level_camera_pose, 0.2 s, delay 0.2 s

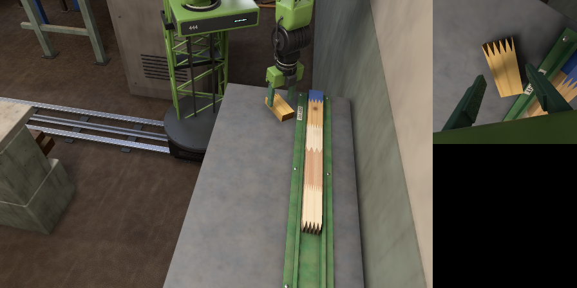R 213 748 870, 0 100 0, 90 0 43, 70. Base. Camera 793, -1 74 67, 100 1 0
R553687468500600500590500543070 B500500500

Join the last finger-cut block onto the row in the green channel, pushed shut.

R553692468
